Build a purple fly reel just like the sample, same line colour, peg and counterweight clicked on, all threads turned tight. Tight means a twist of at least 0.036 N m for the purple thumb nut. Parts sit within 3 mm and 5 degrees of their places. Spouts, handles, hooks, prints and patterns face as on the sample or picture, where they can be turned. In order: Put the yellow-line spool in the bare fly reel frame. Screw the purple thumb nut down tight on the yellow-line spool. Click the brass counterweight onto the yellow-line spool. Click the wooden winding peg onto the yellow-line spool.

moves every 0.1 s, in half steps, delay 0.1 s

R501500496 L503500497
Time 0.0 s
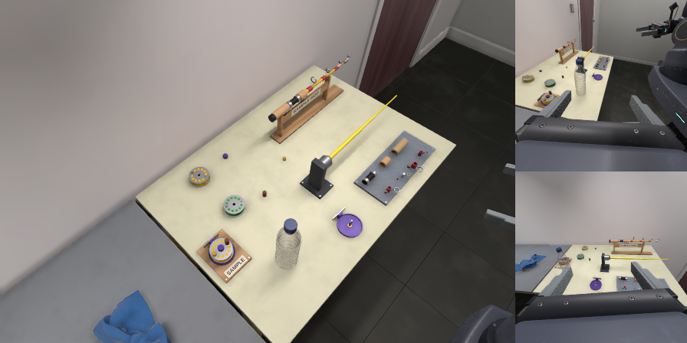C555 R609639334423526558559497581110e634548296 L500652263554535577583497444110e509570187

B504501498
B515504492
R501502496 L497504497 B530507485
B544510479
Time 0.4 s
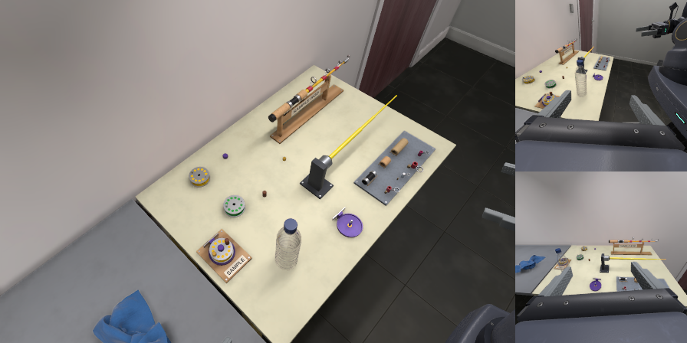C555 R606638336424526559561497579110e630548297 L495652266555535576581498442110e502570192

B553513474
B557516471
B556515472
B552512474
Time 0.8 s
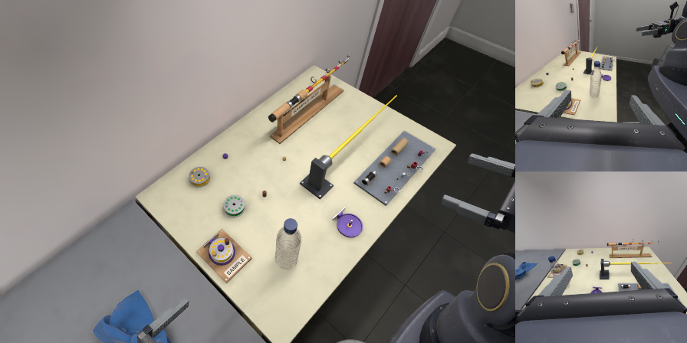C555 R591638342429526565567497574110e613549305 L475652283561535571576497435110e478568207

B543508479
B531506485
R510506495 B517503492
hold
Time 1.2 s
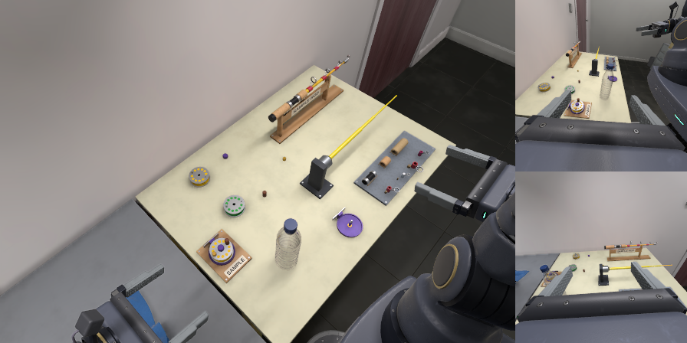C555 R583638348432527569571497571110e603549310 L464652294565535568573497432110e464568217

hold
R508506498 B501500500
R503506499 B503501499
B504501498
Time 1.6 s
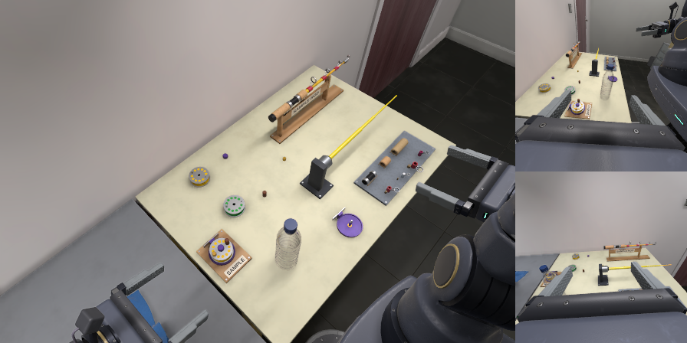C555 R584639348432526569571497571110e603550311 L464652294565535568573497432110e463568218

R502504497 B505501497
B506502497
B506502497
B507502497
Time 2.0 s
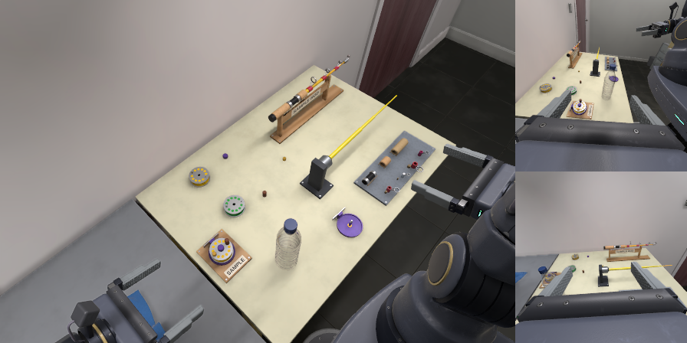C555 R582639348433526569571497570110e602549311 L463652296565535567572497431110e461568219

B508502496
B508502496
B508502496
B509502496
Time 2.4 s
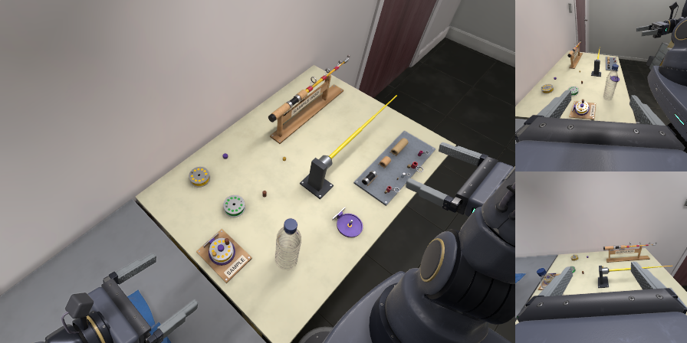C555 R580639350434526570572497569110e599549312 L460652298566535566572497430110e458568222

B510502495
B510502494
B510503494
B509503495
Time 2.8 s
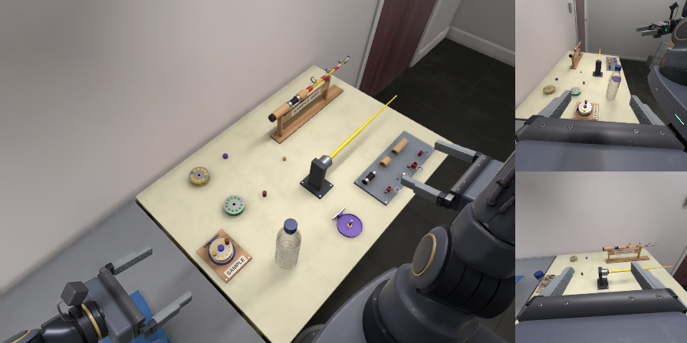C555 R578639352435526571573498568110e596549313 L458652302567535565571498429110e453569226

B509503495
B510503494
B510503494
R496500495 B510502495
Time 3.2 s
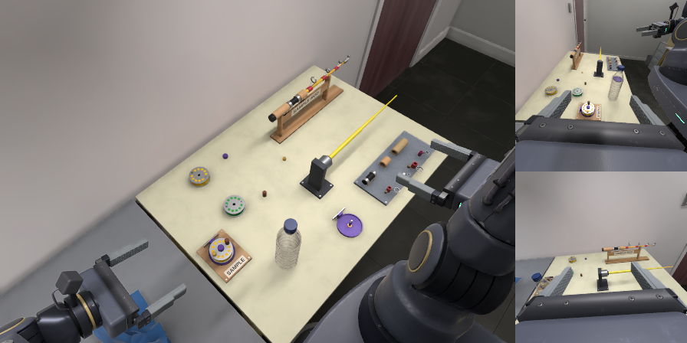C555 R576639353436526572574497567110e593548312 L454652305568535564569498428110e448570230

R496500498 B510502497
B509503497
B509503496
R501502503 B509502495
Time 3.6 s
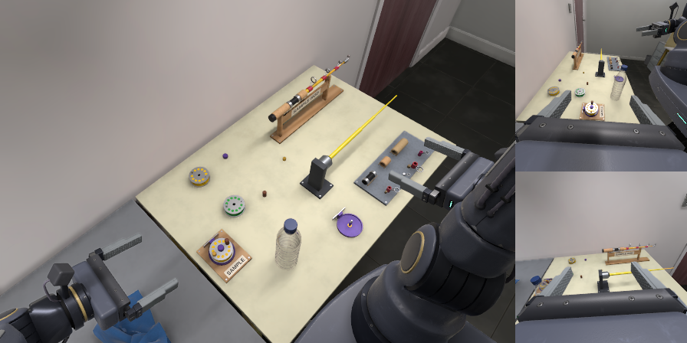C555 R573639354437526573575497566110e589548313 L451652308569535563568498427110e443570234

B510502495
B509502496
B508502496
B508501497
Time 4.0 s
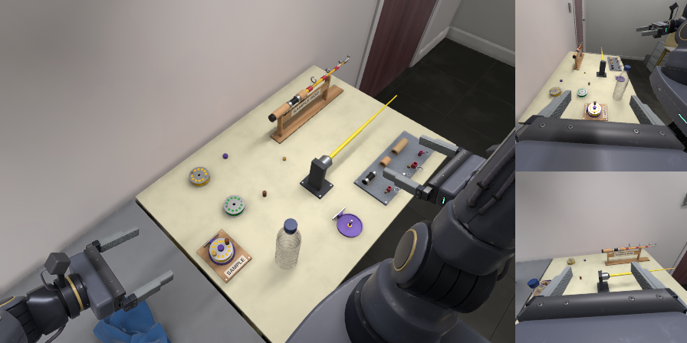C555 R571639356438526574576497565110e587548315 L448653311570535562567497426110e440571238

B507501497
B506501497
B504501497
B503501499
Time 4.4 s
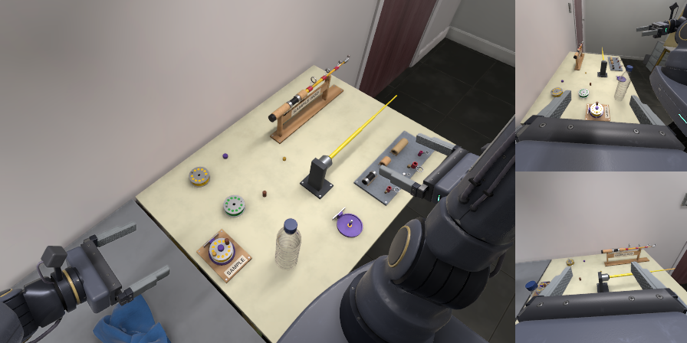C555 R570639357438526574576497565110e586548316 L447653314570535562567497426110e438571240

B502501499
hold
hold
hold
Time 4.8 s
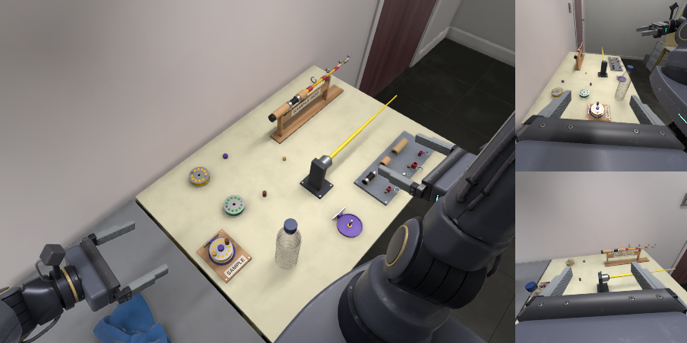C555 R570639357438526574576497564110e585548316 L446653314570535562567497426110e437571241

hold
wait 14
R486506502498496499500
R467514509496490498500
R441526516495484496500
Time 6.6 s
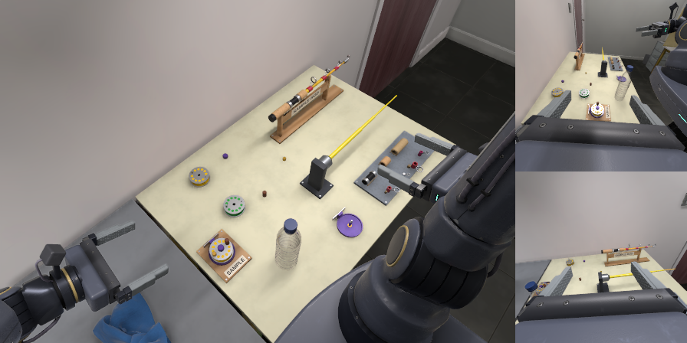C555 R568640358437527573575497566110e585548316 L446653314570535562567497426110e437571241

R423534523494478493467
R412538527493474492500
R408540527493474492500
R408540527493474492500
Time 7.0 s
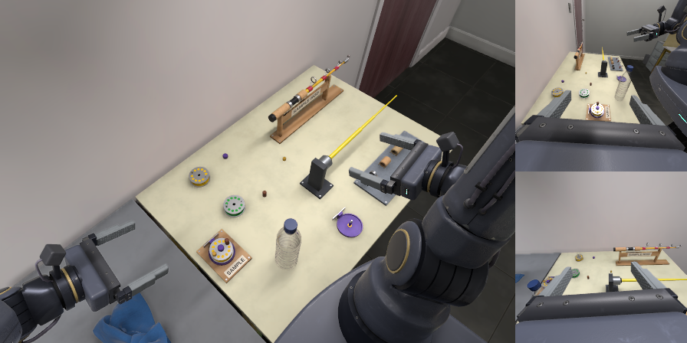C555 R551648363427534560563497578098e586551323 L446653314570535562567497426110e437571241

R406542526494474490500
R405542528494474490500
R407540529494474490500
R405538528494474490500
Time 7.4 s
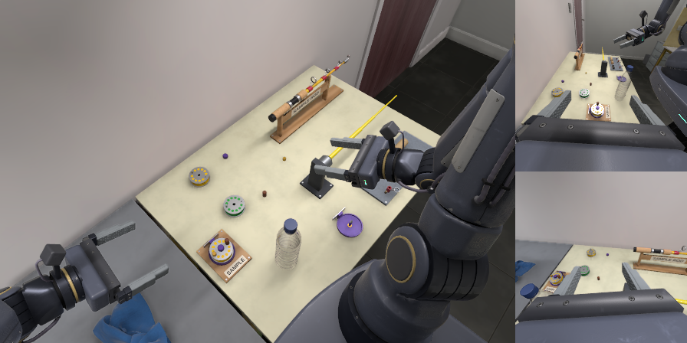C555 R530657370420541543546498589077e582556336 L446653314570535562567497426110e437571241

R408538527496474489500
R407538529498474490500
R406538531496474489500
R407538529496476489500
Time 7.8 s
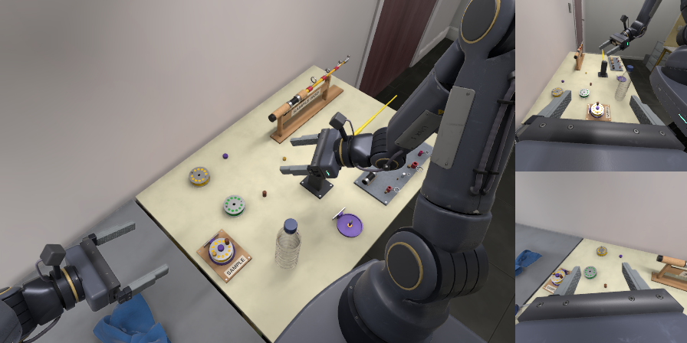C555 R510665376416549525528498596077e572562348 L446653314570535562567497426110e437571241

R409538528498476490500
R409538528498474490500
R411538529499476488500
R410542531501476489500
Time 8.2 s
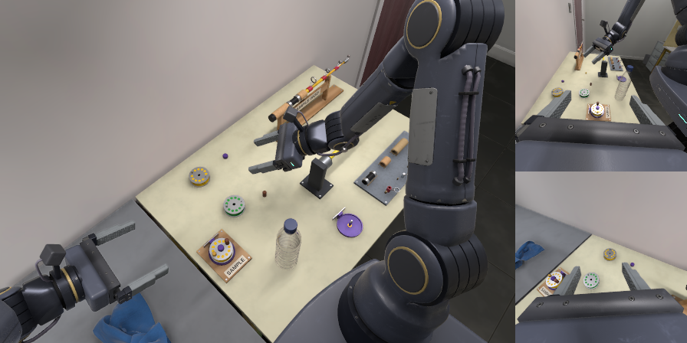C555 R490674383417556508509499600077e559571358 L446653314570535562567497426110e437571240

R411542529501474489500
R413546530501474489500
R416546527501476489500
R416552527501474489500
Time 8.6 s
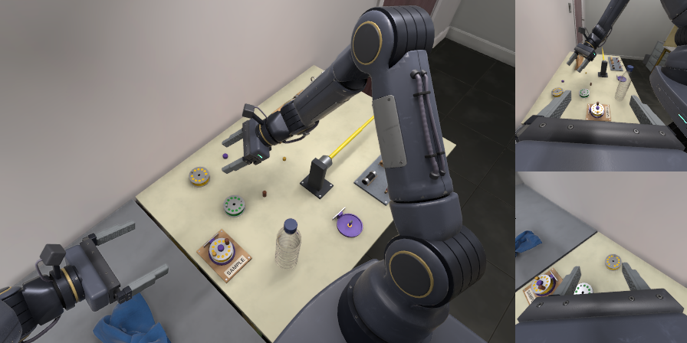C555 R470684389422562493490499599077e543583363 L446653314570535562567497426110e437570240

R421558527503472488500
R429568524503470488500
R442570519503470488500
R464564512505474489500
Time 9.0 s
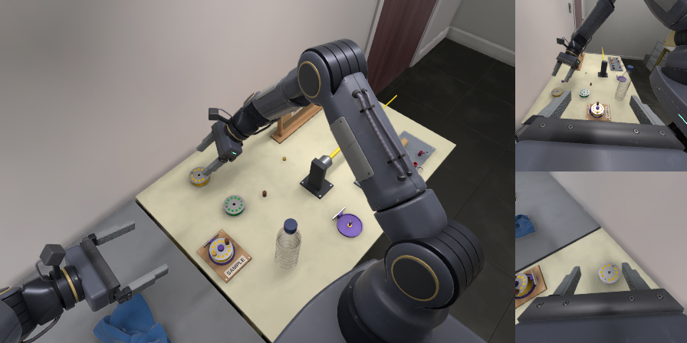C555 R454698395431569477468500595077e524603365 L446653314570535562567497426110e437570240

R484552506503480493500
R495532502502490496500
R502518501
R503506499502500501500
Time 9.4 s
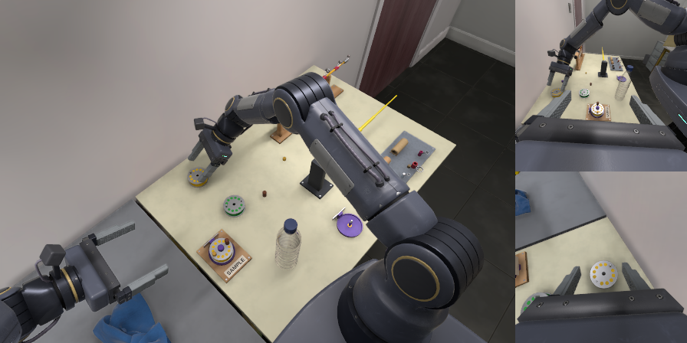C555 R450708396438573470457501590077e520613365 L446653314570535562567497426110e437570240

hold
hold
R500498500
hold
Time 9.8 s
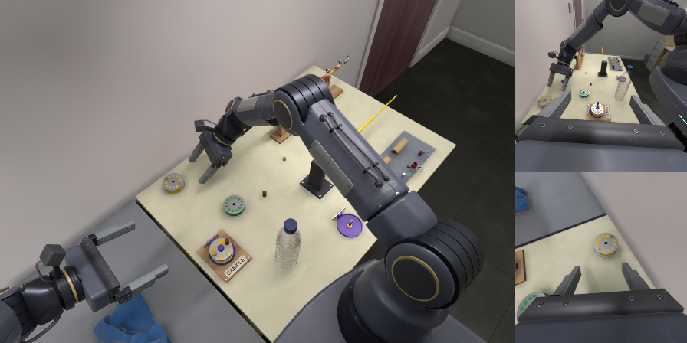C555 R450709396438573470457500590077e520613365 L446653314570535562567497426110e437570240

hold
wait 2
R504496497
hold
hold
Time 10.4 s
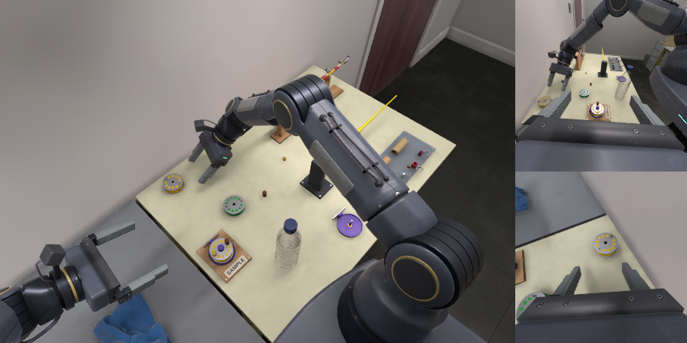C555 R450709396438573470457500590077e520613365 L446653314570535562567497426110e437570240

hold
R484494492
R462490487
R439486480
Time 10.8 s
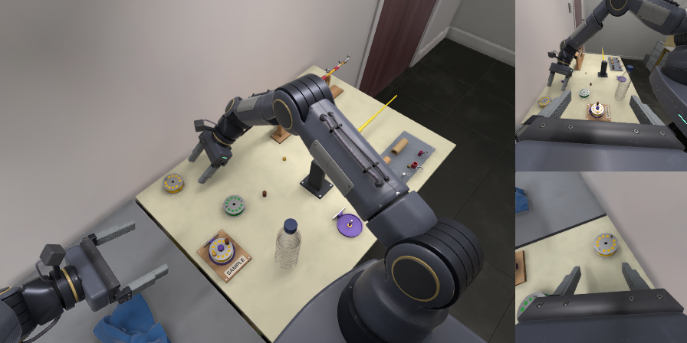C555 R448708395438573470457500590077e518613364 L446653314570535562567497426110e437570240

R423486475
R431494476
R449502482
R473508492
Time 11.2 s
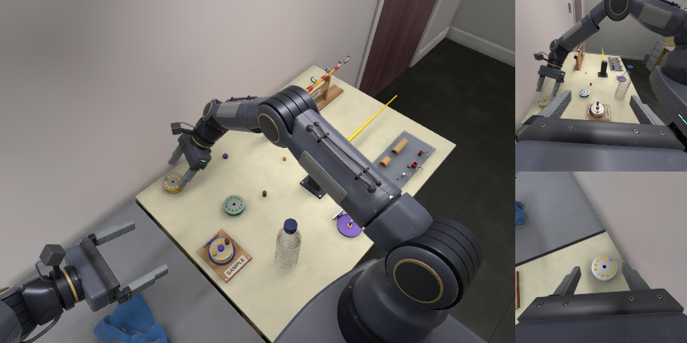C555 R434706391438573470457500590077e511618360 L446653314570535562567497426110e437570240

R492510498
R502510501
hold
hold
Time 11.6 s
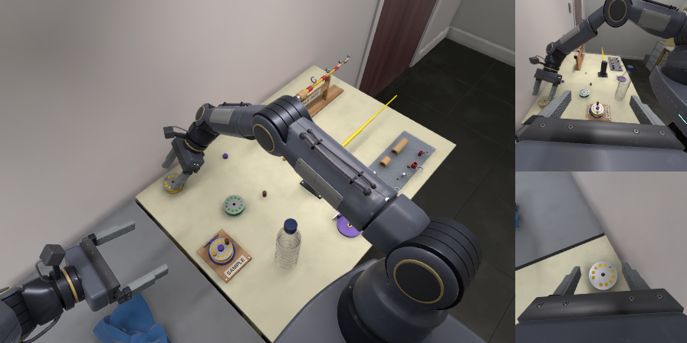C555 R431709390438573470457500590077e510621359 L446653314570535562567497426110e437570240

hold
R503512499499500502500
R502524501
R502534501
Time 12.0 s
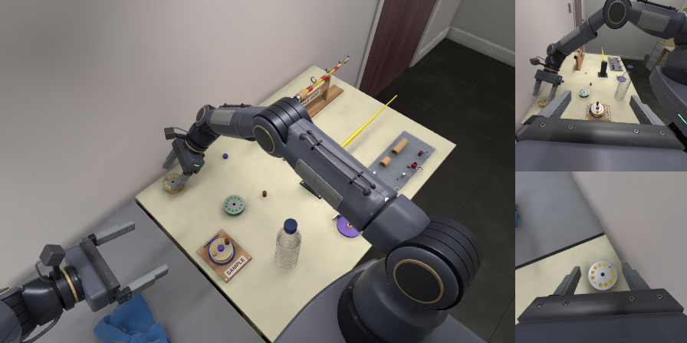C555 R431711390438572470457500590077e511622360 L446653314570535562567497426110e437570240

R500530500
R501524498
R503514499
R503506499
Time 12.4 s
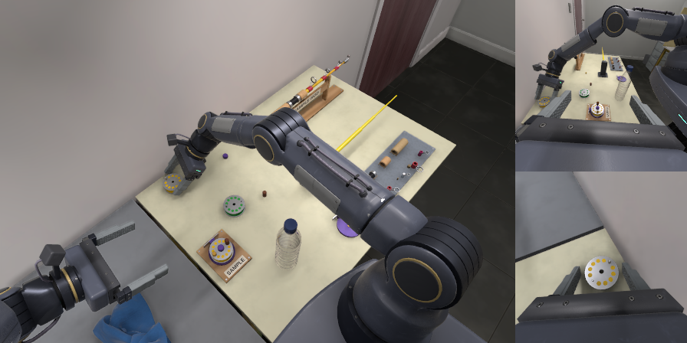C555 R431717390438572470457500590077e511629360 L446653314570535562567497426110e437570240

hold
hold
R501498498500500500480
hold
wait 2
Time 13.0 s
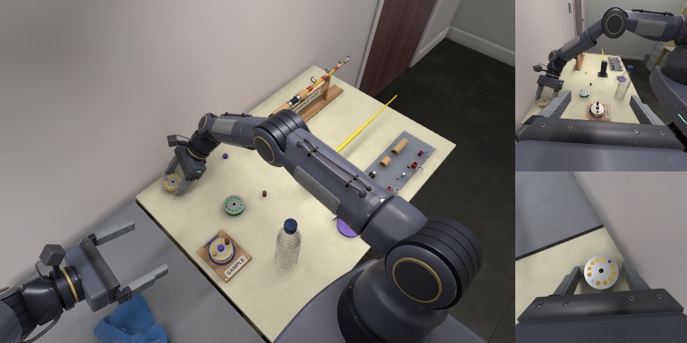C555 R431717390438572470457500590077e511630360 L446653314570535562567497426110e437570240

hold
hold
hold
hold
R504482497500500500495
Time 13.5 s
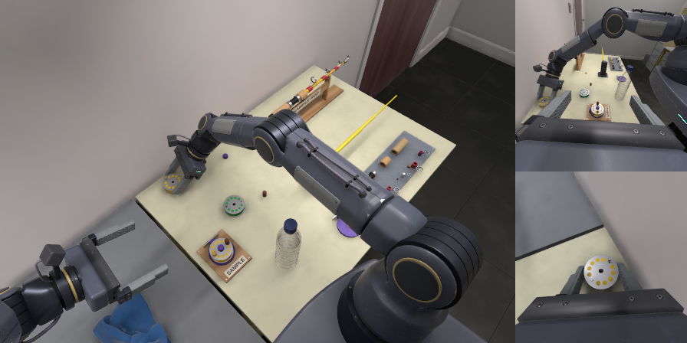C555 R431717390438572470457500590062e511630360 L446653314570535562567497426110e437570240

R508464497500504500500e495458496
R526450488502510501500
R551452477500514500500
R575458467499516502500
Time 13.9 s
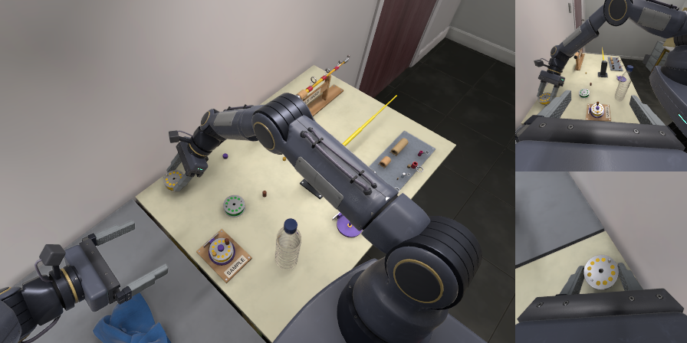C555 R436709388436572475463500593062e513613360 L446653314570535562567497426110e437570240

R594466460500516500500
R605474457498516499500
R603480456498514499500
R606486457498514499500
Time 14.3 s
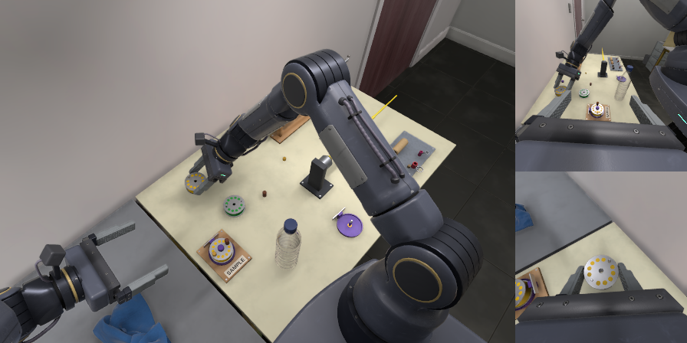C555 R457703380433572483475499597062e528594364 L446653314570535562567497425110e437570240

R608488458498512499500
R610490459498512499500e584466513
R608492463500514500500e580472509
R609494465500514500500
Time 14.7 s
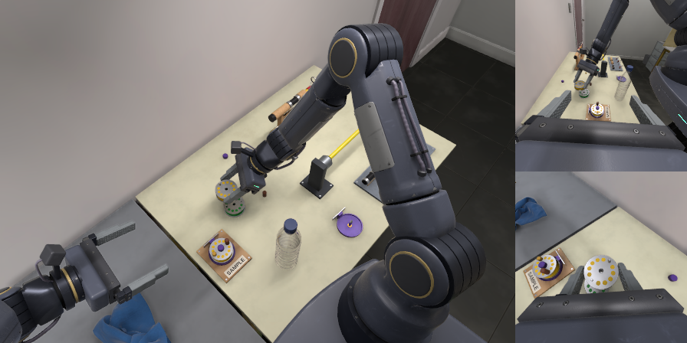C555 R480701372432572490485500599062e547585366 L446653314570535562567497426110e437571240

R607494466500512500500
R607496466499512502500
R610496468500512500500
R609498470500512500500
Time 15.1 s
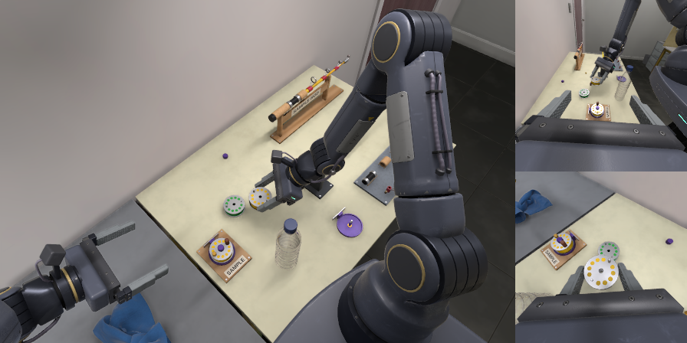C555 R503700365431572497495500600062e563581366 L446653314570535562567497426110e437571240

R609500472500512500500
R611502475500512500500
R611502475498512499500
R608504478498514499500
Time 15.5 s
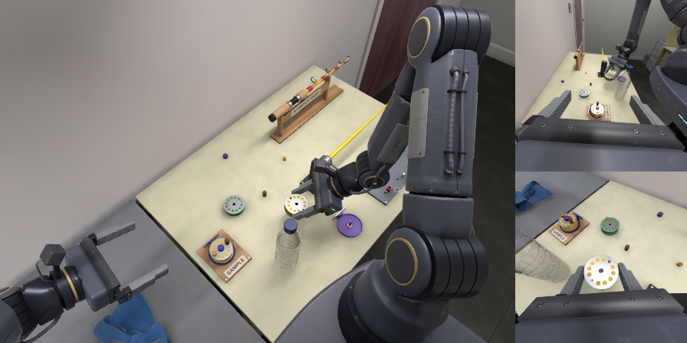C555 R527700360431572503504500600062e575580365 L447653314570535562567497426110e437571240

R612506478500514500500
R613510481500516500500
R611514484500518500500
R589522489500518500500
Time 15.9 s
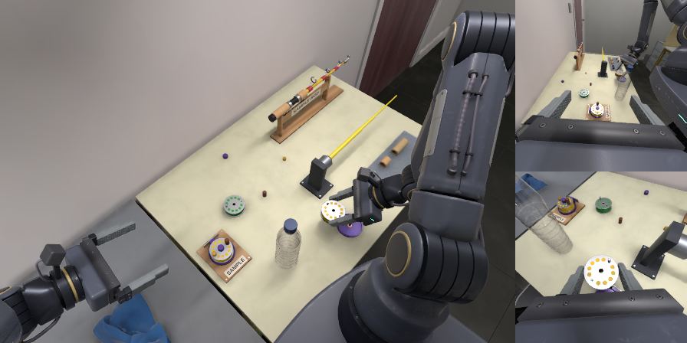C555 R550702356432572511516500599062e588583364 L447653314570535562567497426110e437571241

R568530492500516500500
R537526497500512500500
R513518500
R501510498
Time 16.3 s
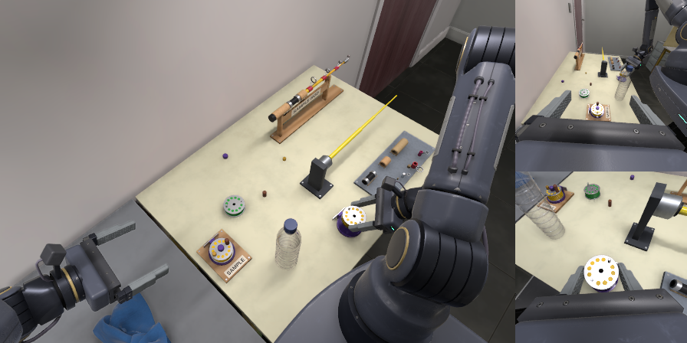C555 R560707355433572517525500597062e595590366 L447653314570535562567497426110e437571241

R499504497
R501500498
hold
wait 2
R499500502
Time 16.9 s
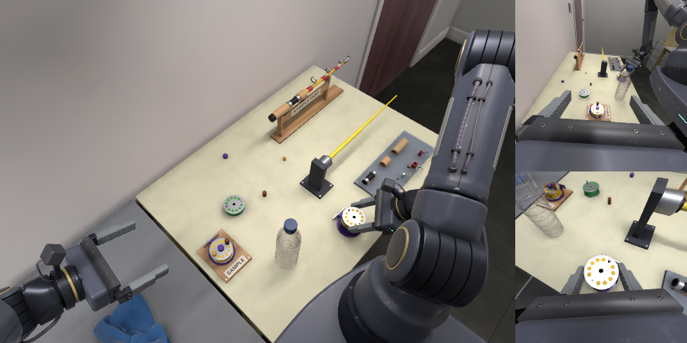C555 R560708355433572517525500597062e595591366 L447653314570535562567497426110e437571241

R499504502
R500506500
R501508498
R499510497
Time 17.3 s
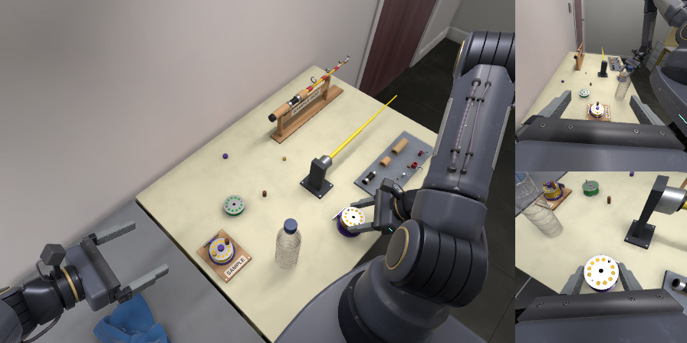C555 R560710356433572517525500597062e595592367 L447653314570535562567497426110e437571241

R499510497
R501508498
R501508498
R501510498
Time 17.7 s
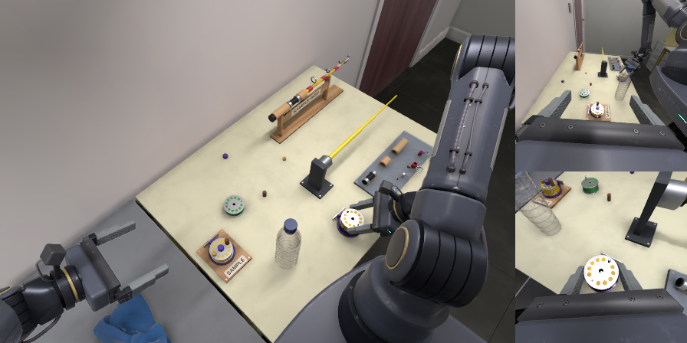C555 R559712356433572517525500597062e595595368 L447653314570535562567497426110e437571241

R501510498
R501510498
R501510498
R501508498
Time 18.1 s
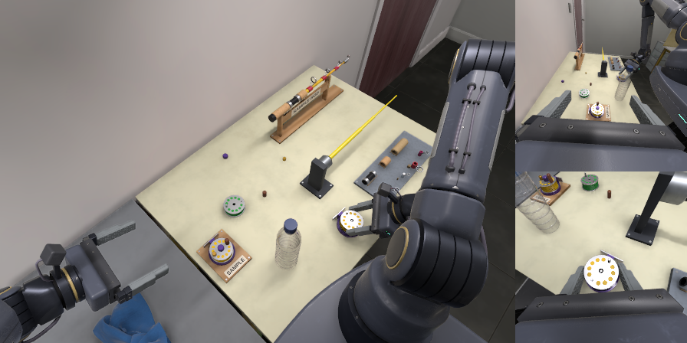C555 R559715356433572517525500597062e596598369 L447653314570535562567497426110e437571241

R501508498
R501506498
R501504498
hold
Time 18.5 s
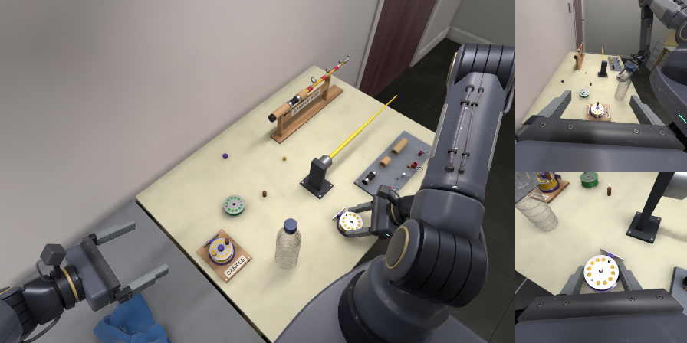C555 R560716356433572517525500597062e596599369 L447653314570535562567497426110e437571241

hold
R501498498
hold
hold
hold
R501498498500500500510
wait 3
